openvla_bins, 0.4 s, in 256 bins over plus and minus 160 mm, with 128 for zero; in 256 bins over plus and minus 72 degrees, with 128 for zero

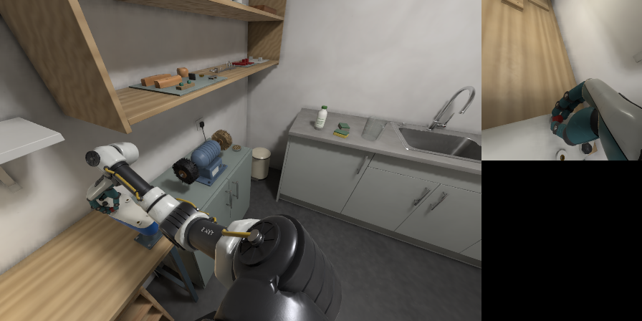R -470 172 614, -1 81 59, -88 27 -39, 8, tips 17 34 124, 24 56 126, 6 59 125, -10 43 56, -22 41 51. Base. Camera 1536, 1 -80 -60

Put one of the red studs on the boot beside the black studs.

128 128 127 128 187 172 0 128 128 128 128 128 128 128 128 128 128 128 128 128 128 128 128 128 128
